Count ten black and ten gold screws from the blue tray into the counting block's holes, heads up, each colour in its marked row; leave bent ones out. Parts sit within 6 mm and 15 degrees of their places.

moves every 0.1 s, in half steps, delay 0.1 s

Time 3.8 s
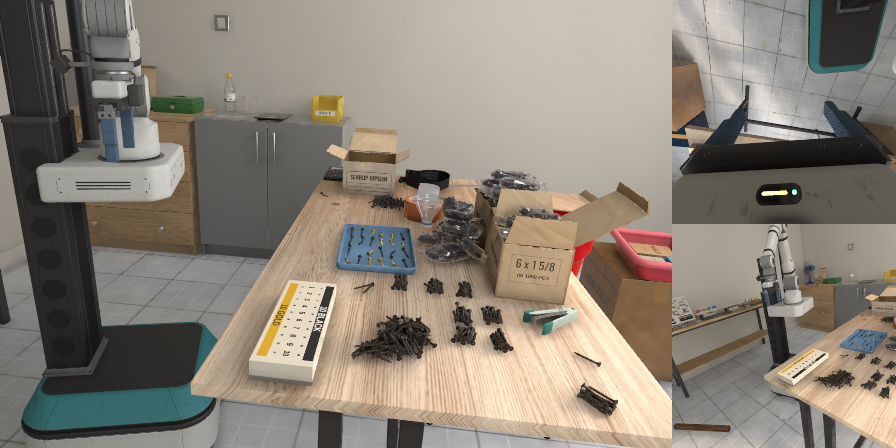C519 R402551476500600499485501599110e376437546

hold
B502500497
B507500488
B514500473
B521499456
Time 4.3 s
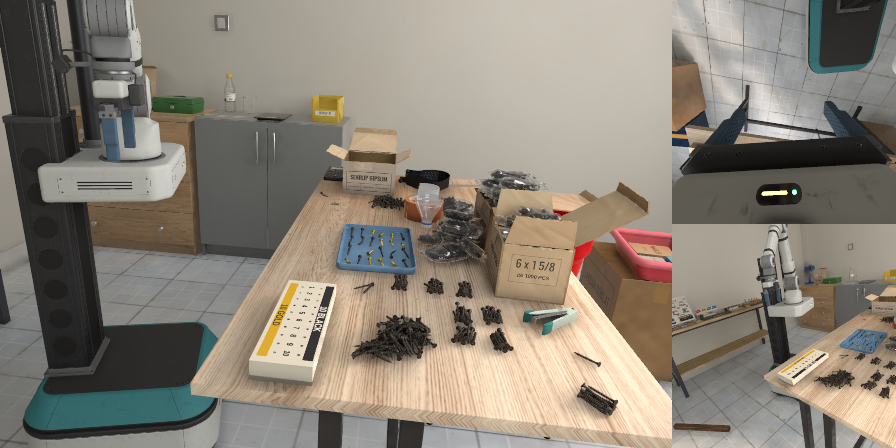C519 R403551476500600499486501599110e377437546

R500500500 B528499441
R498500499 B534498426
B539498413
B542497401
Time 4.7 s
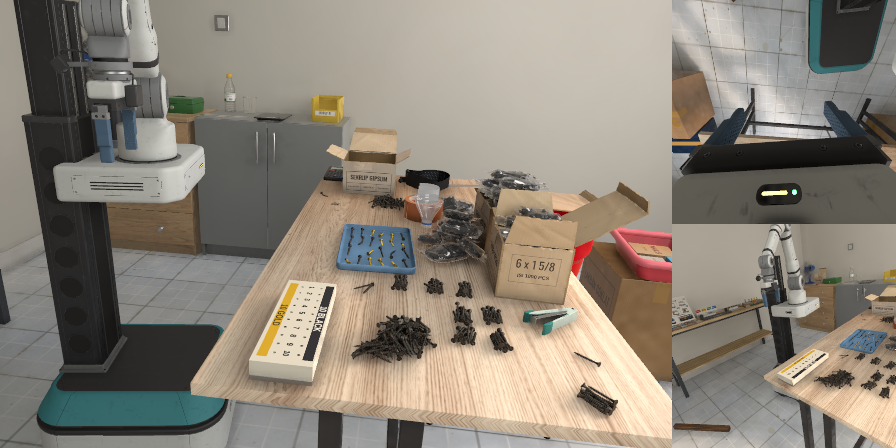C519 R404551471500600499497501600110e385436544

R498500499 B545496390
R498500499500502500500 B546495384
B547495383
R500500500 B544495384
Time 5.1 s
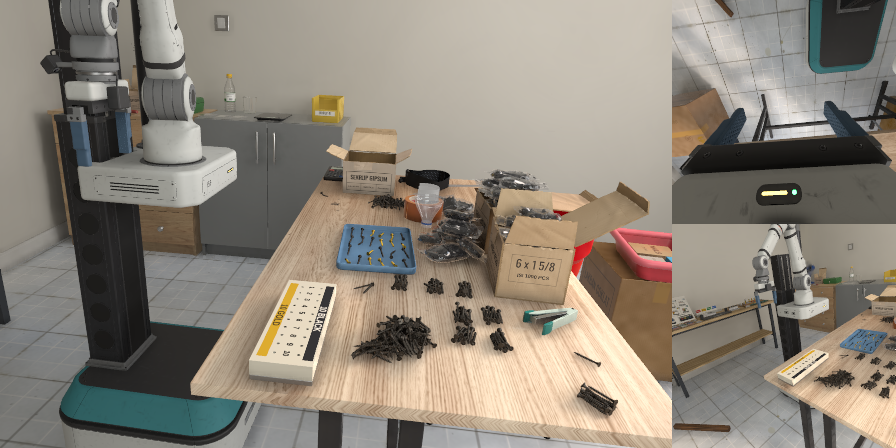C519 R400551463500600500518500598110e397437538

B543493387
B539493397
B532495410
B528492427
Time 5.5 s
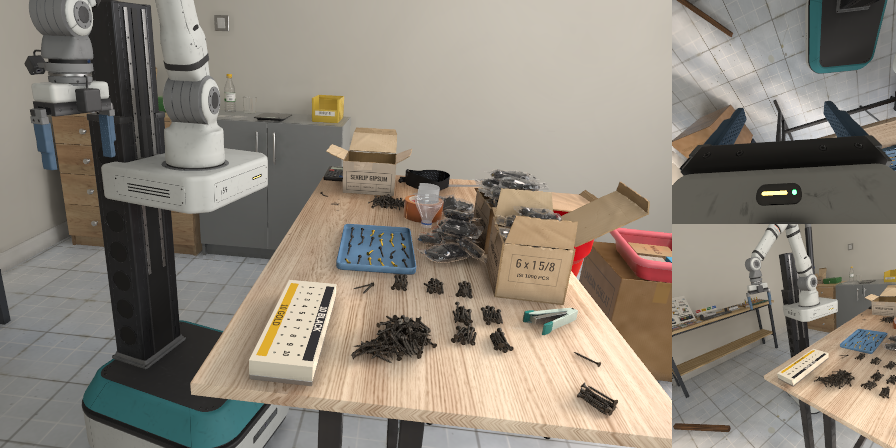C519 R391551458500600500542500591110e406437532

B522490450
R504504495 B513493470
B506492486
R503500499500498500500
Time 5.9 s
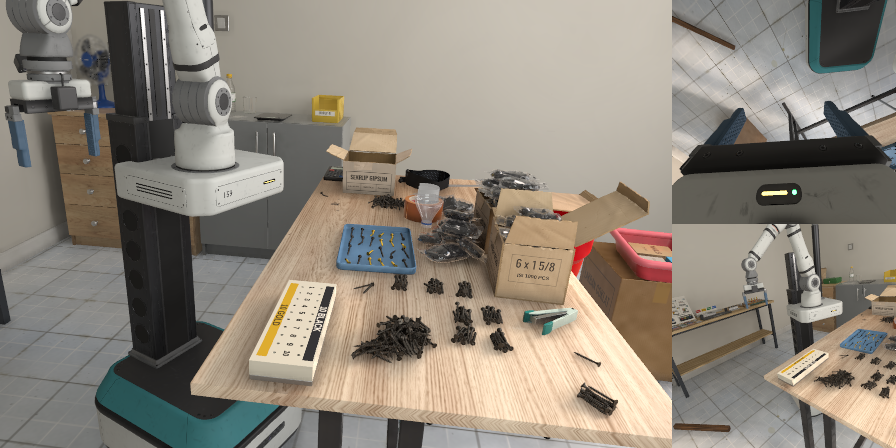C519 R385551458500600499553501585110e410437527

hold
hold
hold
hold
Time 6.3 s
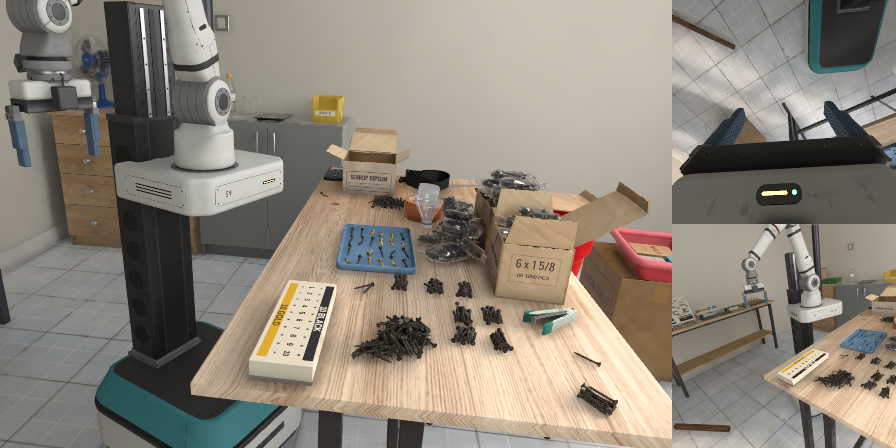C519 R385551457500600499552501585110e410437527

hold
R507500503504504502460 B500500500
R515500505507510503460
R534500513511516505460
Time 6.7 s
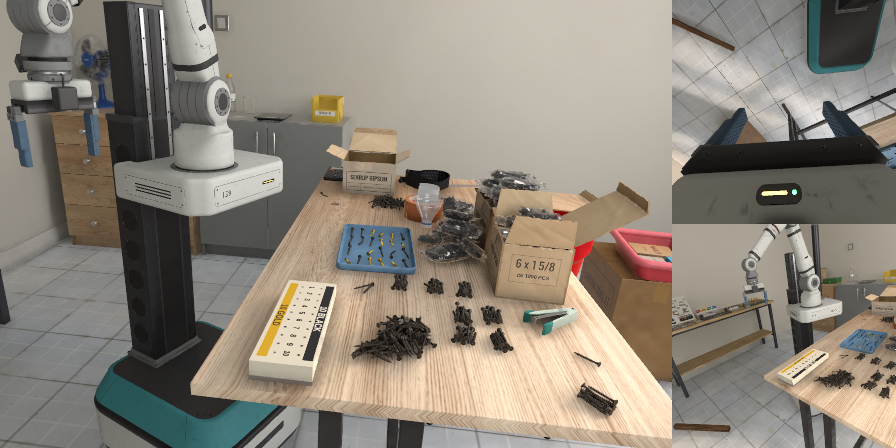C519 R385551458499600501554500584102e410437527

R557500519513518506460
R582502527512518507460
R595502533512518507460
R605502535513518506460
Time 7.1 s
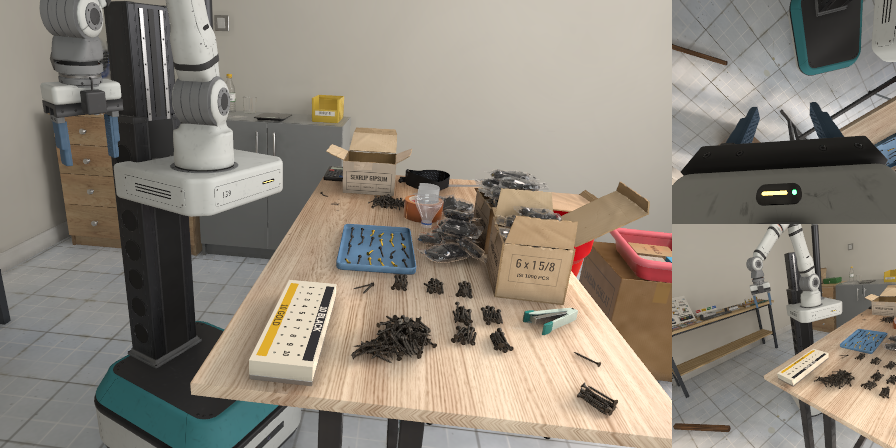C519 R398551462495599509564496577066e413436528

R609502535514518504460
R610502537514518504460
R610502537513520506466
R611504536513520506500
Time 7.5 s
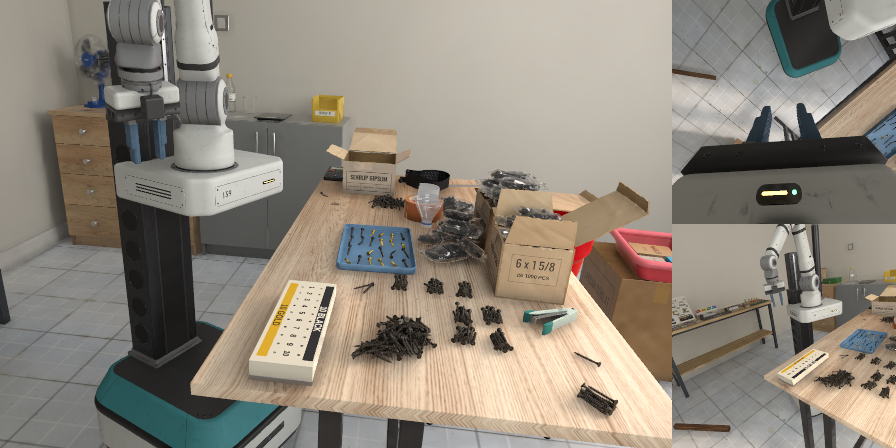C519 R420552470493598519574492567030e420435530

R611504536514518504500
R611502536514518504500
R611502536514518504500
R613504536514520504500
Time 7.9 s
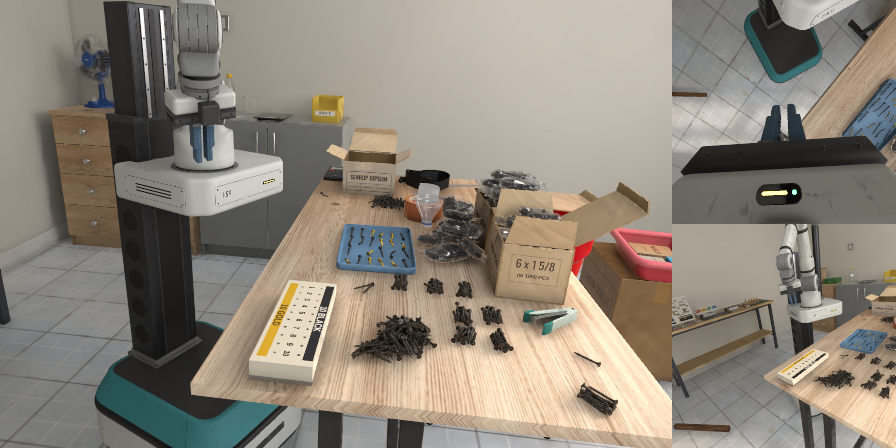C519 R442553477491595529582491556009e426436528

R613504536514520504500
R613504536514520504500
R614502534514518504500
R611502536514518504500
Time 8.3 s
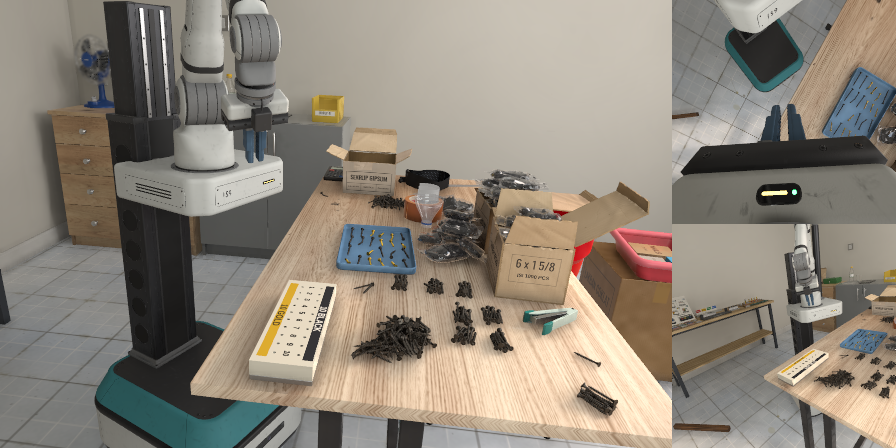C519 R465553485492592538590490543009e435438524

R611502536514518504500
R612502534514520504500
R614504534514520504500
R614504534514520504500
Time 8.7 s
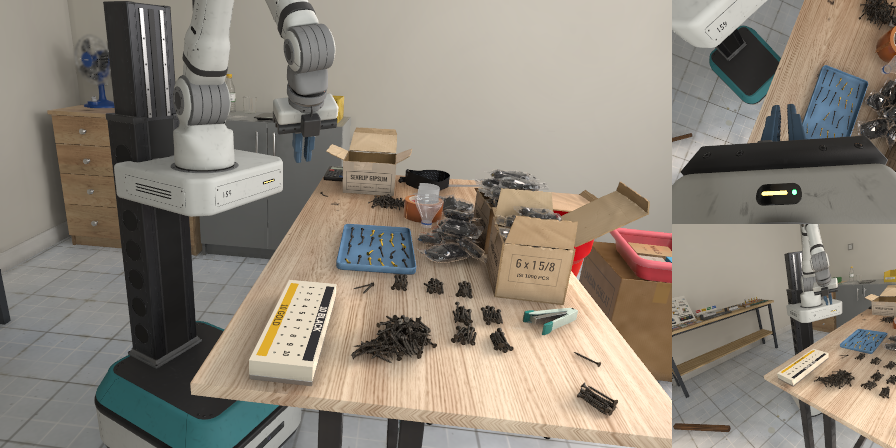C519 R487554493494588547595491530009e445442520

R614504534514520504500
R612502534514520504500
R612504534514518504500
R609502535514518504500
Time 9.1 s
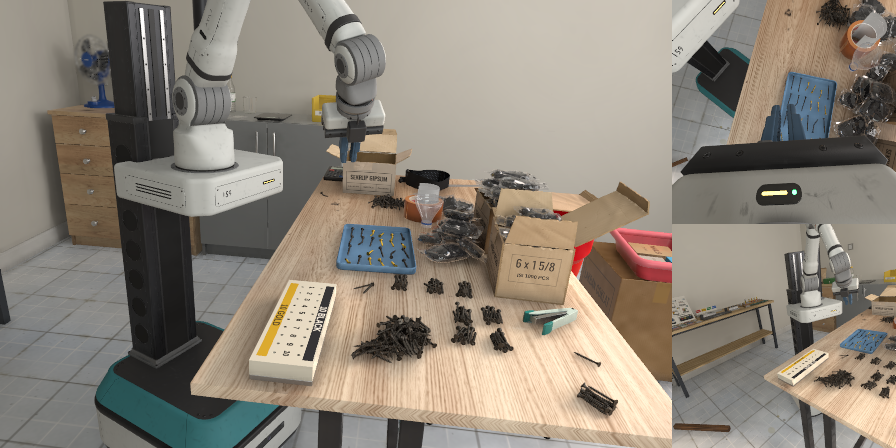C519 R510555500497583556598493516009e457447517

R608504532514520504500
R601502529514520504500
R589502526514520504500
R572502521514520504500
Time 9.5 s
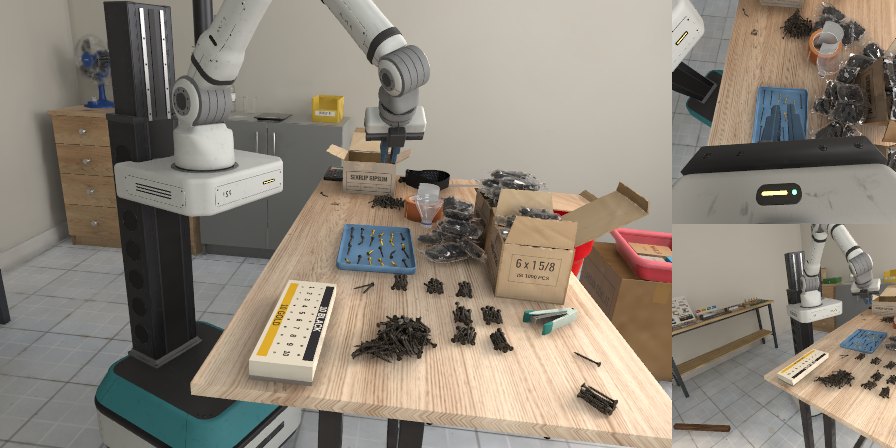C519 R531555507501577563600496503009e469454515

R553500514514520504500
R534500506512516503500
R518500504508512501500
R508500501504506500500
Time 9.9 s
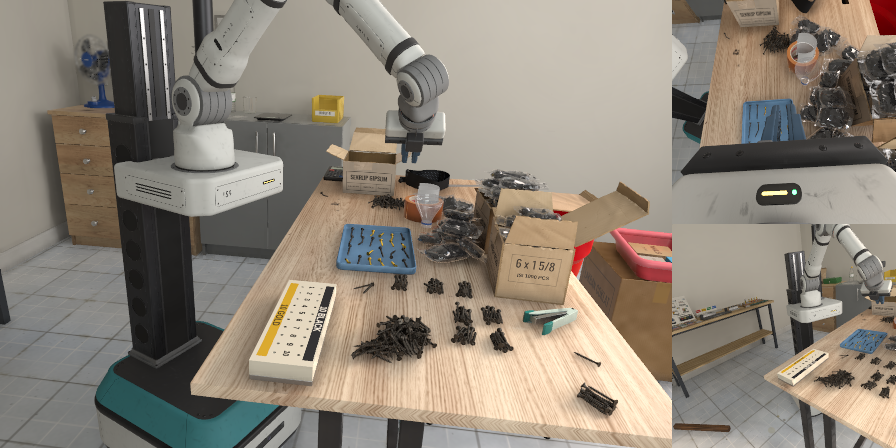C519 R541556510507572569600500491009e475459514

R502498501
hold
hold
R500502500
R500512500e500514500
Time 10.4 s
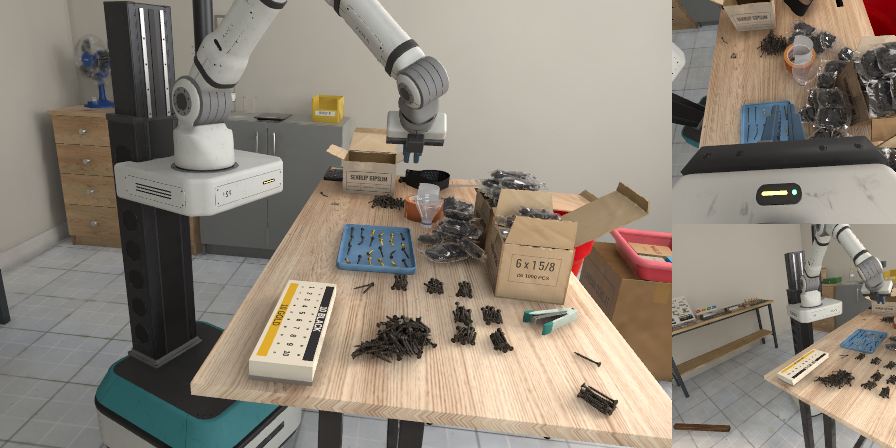C519 R541555510508571570599500489009e475460513

R500528500e500530500
R500542500e500542500
R500552500e503548497
R500556500e503548497
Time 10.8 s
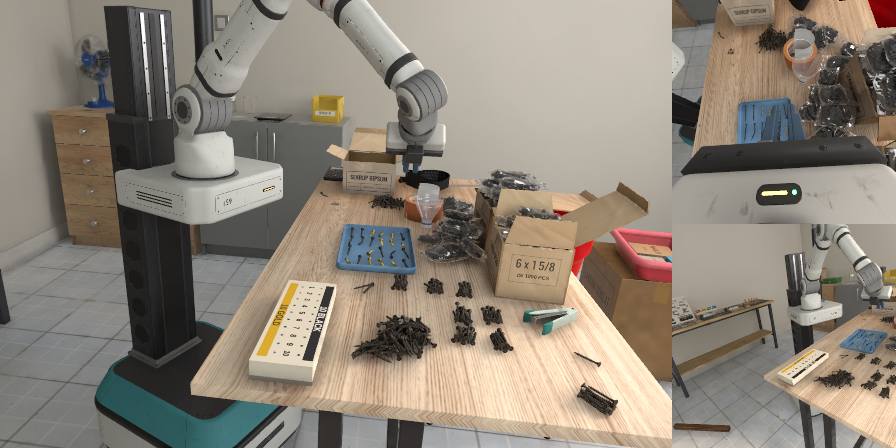C519 R542562510508571570599500489009e476465513

R500550500e501546498
R500542500e498544499
R498542499e498544499
R498544499e500544500
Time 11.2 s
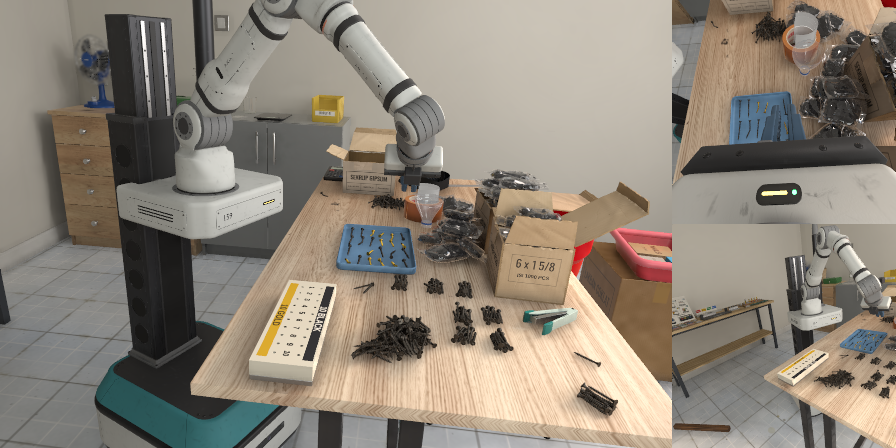C519 R542572510508571570599500489009e476475513

R500542500e500544500
R500542500e500544500
R500542500e500544500
R500544500e500544500
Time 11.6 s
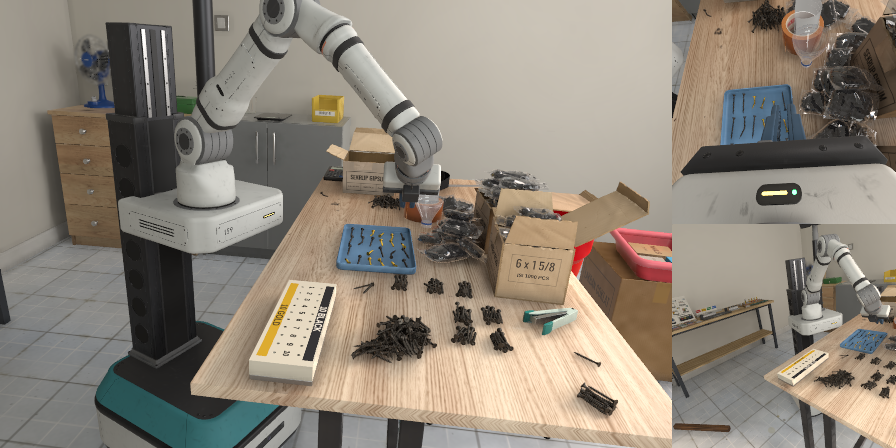C519 R541581510508571570599500489009e476484513

R500536500e497542501
R500524500e494532504
hold
hold
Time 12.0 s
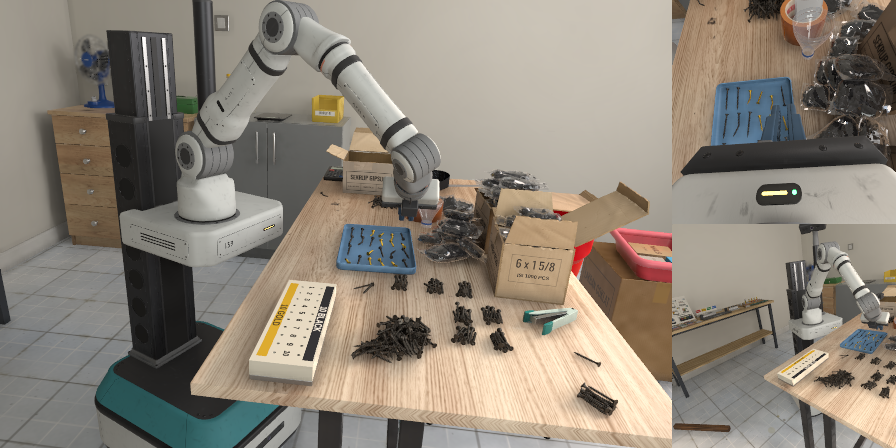C519 R541588510508571570599500489009e476492513

hold
hold
hold
R500508511
R500516524
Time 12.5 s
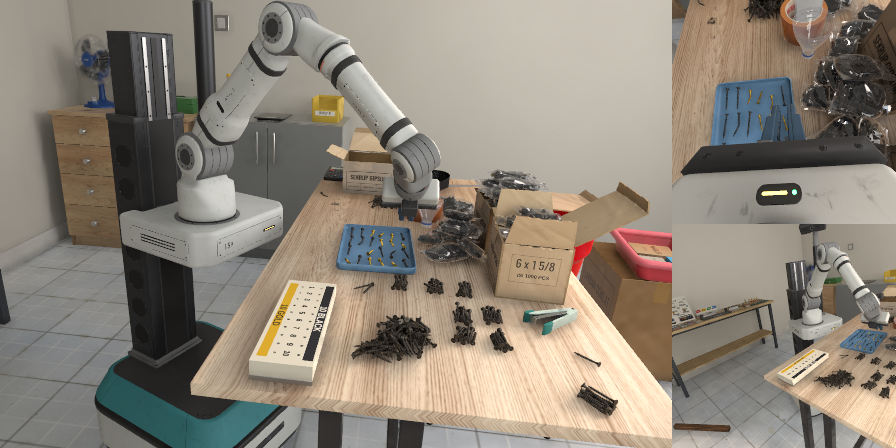C519 R541588510508571570599500489009e475493513

R503530538
R504542545499502502500
R504550545
R503550538
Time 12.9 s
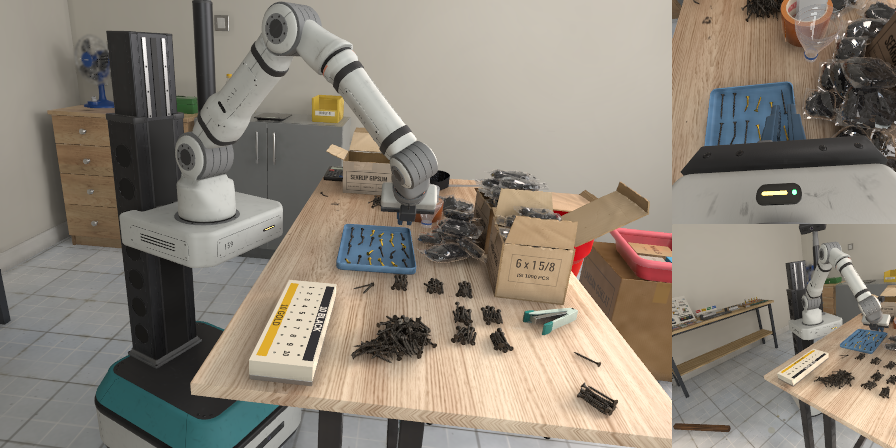C519 R542593517508571570599500489009e477493515

R502540525
R501528513
R500516504
R499510502
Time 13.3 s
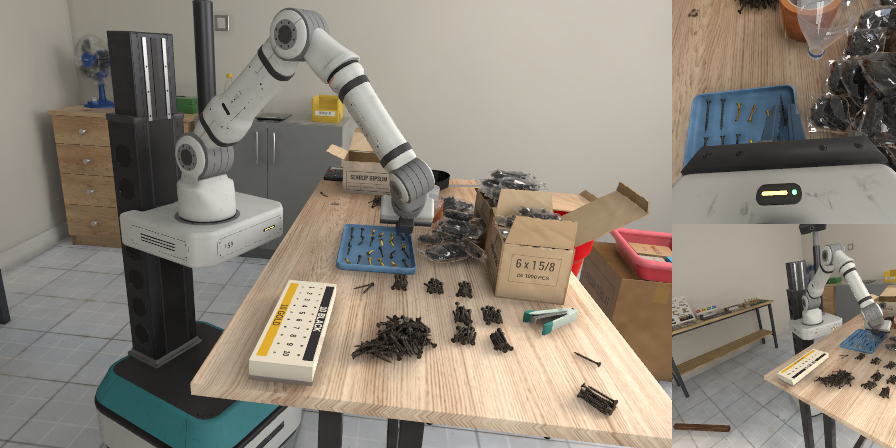C519 R542602522508571570599501488009e481495516

hold
hold
R500500500500500500491
hold
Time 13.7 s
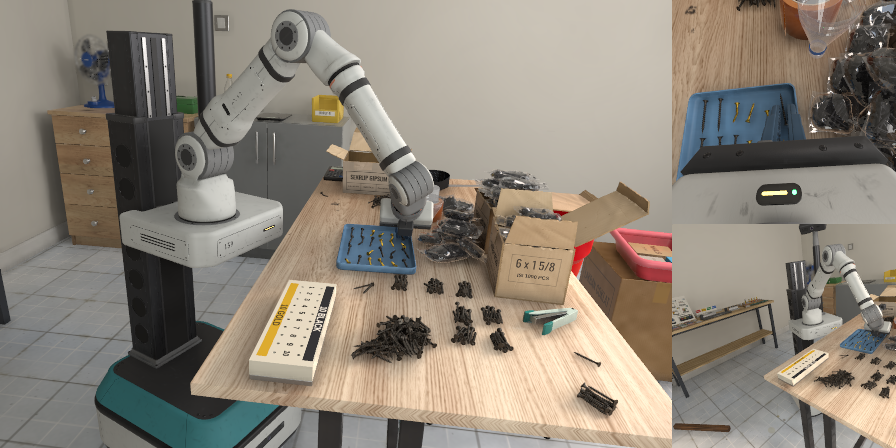C519 R542603523508571570599501488009e481496516

hold
hold
hold
hold
R500484500497496497500
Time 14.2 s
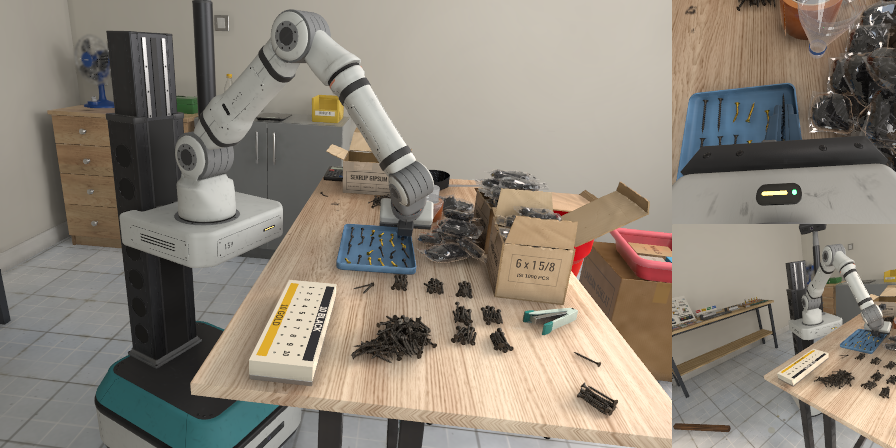C519 R542603523508571570599501488003e481496516

R498466499492492494500
R495446496485486489500
R490438489480480485500
R483442469477478483500
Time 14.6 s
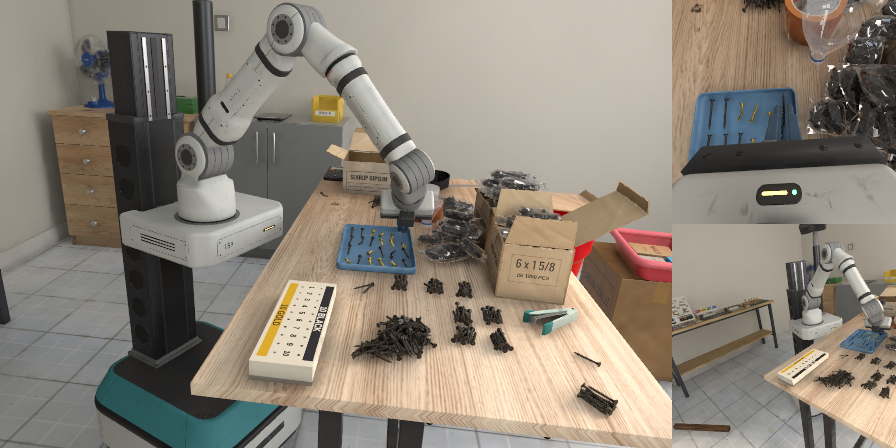C519 R542597522507575566600496494003e478492519

R475454448477478483500
R467472425478480481500
R462484411478478481500
R457490403477478483500
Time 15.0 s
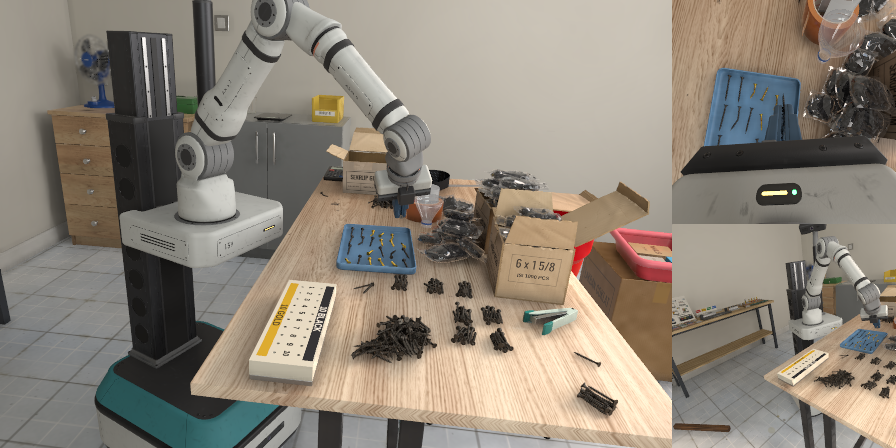C519 R537587512508583555598483511003e469484521

R455492397477478483500
R454492397477480483500
R454494395477480483500
R455492397477478483500
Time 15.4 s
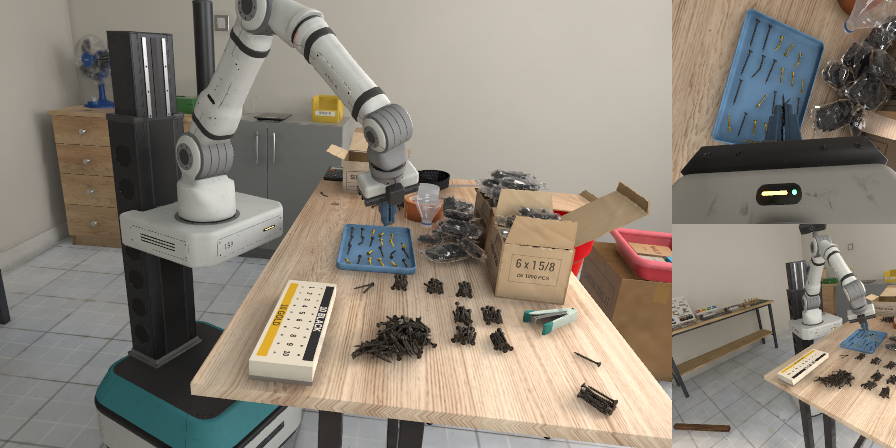C519 R529586492512590543592474529003e462482517

R456492396477478483500
R456492396475480482500
R456494396475480482500
R455494397477478483500
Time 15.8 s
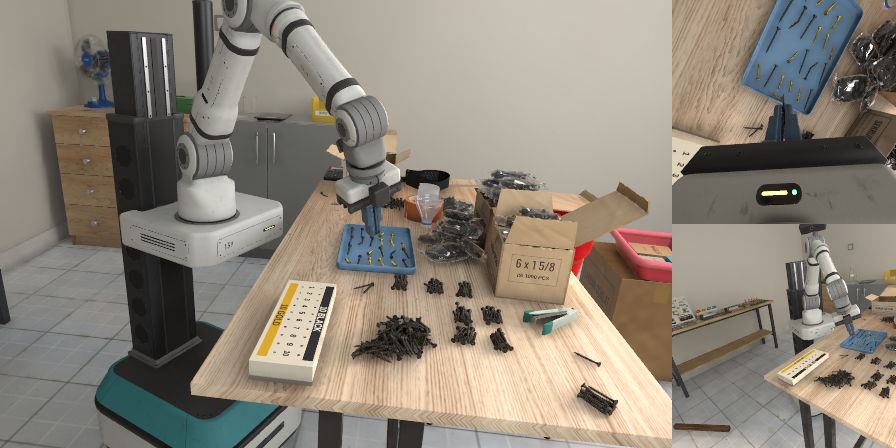C519 R520584470518594530583469547003e456482512

R456494396477478483500
R456492396478480481500
R456492396478480481500
R456492396477478483500
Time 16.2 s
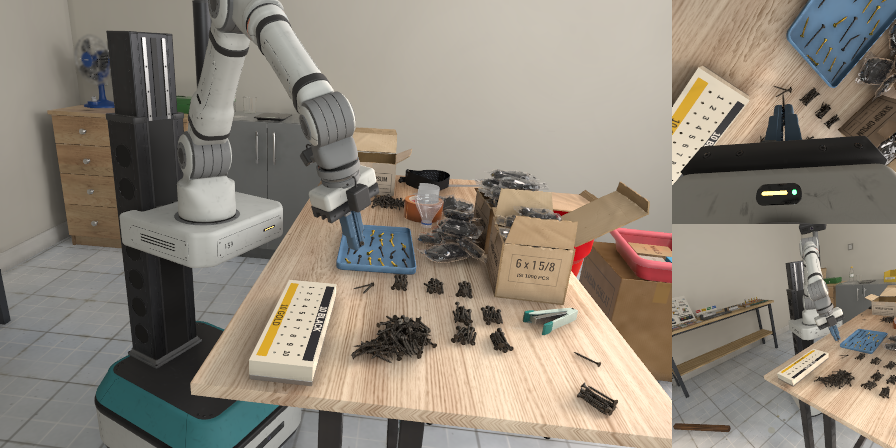C519 R511583449526595518570469564003e451483506

R457494394475478482500
R459492395476480481500
R456492396476480481500
R458492396477480483500
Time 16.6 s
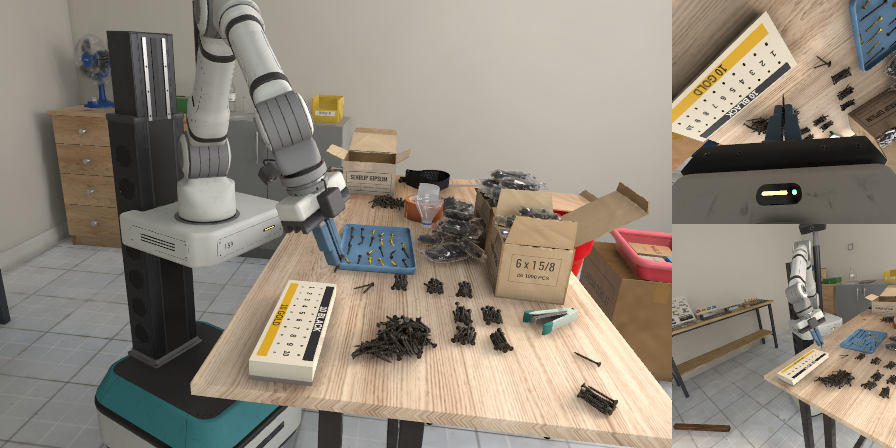C519 R502581427537593507556472578003e445486498

R458492396477478483500
R462494403476478481500
R464496412476478481500
R471502426476480481500
